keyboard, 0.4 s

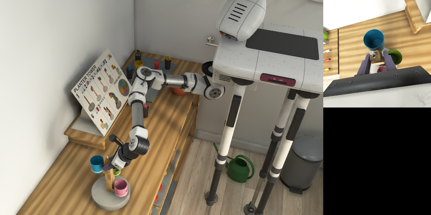R -187 1169 962, -61 77 19, 29 0 96, 36. Base. Camera 2164, 2 66 75, 100 -4 0

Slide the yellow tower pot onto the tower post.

> d44 r19 s8 q1
